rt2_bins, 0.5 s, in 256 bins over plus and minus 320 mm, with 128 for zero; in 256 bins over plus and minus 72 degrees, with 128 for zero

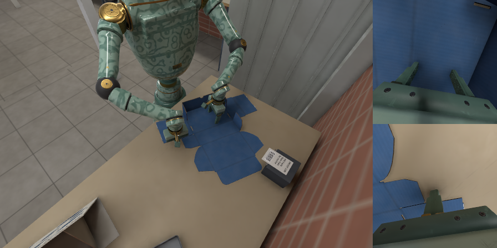R 485 -214 15, -1 0 -100, -20 -98 1, 0. L 447 49 15, -2 -7 -100, -98 21 0, 79. Base. Camera 917 -411 836, -50 30 -81, 54 84 -2

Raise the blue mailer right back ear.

0 128 128 126 128 128 127 254 128 128 128 128 128 128 71 128 128 128
